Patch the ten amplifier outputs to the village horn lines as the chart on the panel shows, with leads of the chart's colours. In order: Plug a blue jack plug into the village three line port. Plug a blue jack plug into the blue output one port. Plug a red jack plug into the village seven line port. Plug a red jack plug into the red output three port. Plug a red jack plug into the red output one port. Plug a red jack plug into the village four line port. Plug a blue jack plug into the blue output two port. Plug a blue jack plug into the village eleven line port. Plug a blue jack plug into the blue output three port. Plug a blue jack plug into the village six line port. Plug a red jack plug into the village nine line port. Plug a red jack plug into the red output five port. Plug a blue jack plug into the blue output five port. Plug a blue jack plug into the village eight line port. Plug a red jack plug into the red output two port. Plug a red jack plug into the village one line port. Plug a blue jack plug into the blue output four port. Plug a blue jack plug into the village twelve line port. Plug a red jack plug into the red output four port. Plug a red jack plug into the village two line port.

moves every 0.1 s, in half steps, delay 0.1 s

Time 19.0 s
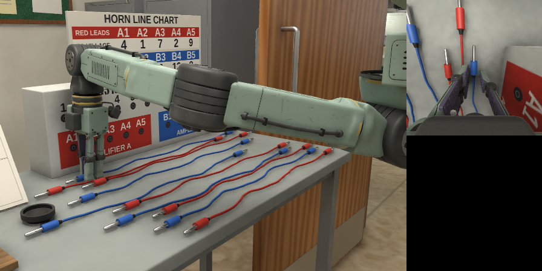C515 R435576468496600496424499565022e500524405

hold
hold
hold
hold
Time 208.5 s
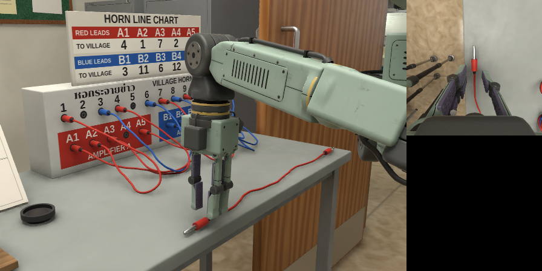C515 R502572410497600496423500564029e558525342

R500526500
hold
hold
R500500500500500500478
hold
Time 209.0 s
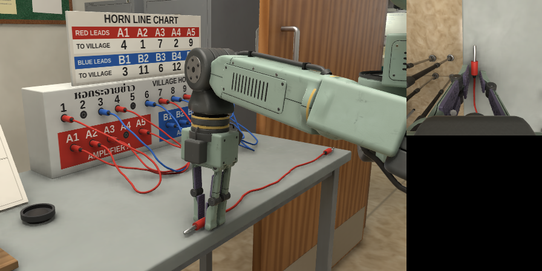C515 R502576410497600496422500563023e558527342

hold
hold
hold
hold
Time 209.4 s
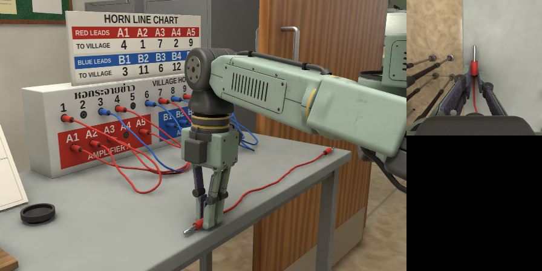C515 R502576410497600496422500563013e558527342

hold
hold
hold
hold
